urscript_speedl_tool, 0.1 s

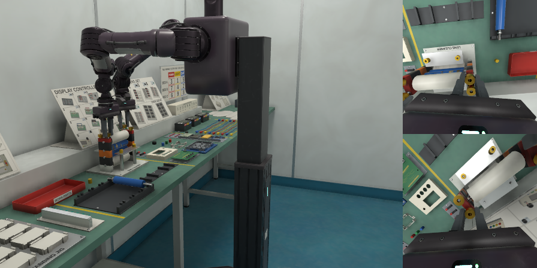R -373 338 1673, 1 100 0, -84 1 -54, 22. L -405 339 1495, 0 100 0, -54 0 -84, 22. Base. Camera 525, 0 22 97, 100 1 0

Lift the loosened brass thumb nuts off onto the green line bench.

speedl(in_tool([-0.001, 0.000, -0.050, 0.00, 0.00, 0.00]), a=5) # right
rq_move(227) # right
speedl(in_tool([-0.001, -0.001, -0.050, 0.00, 0.00, 0.00]), a=5) # left
rq_move(227) # left
set_base([0.000, 0.000, 0.00])
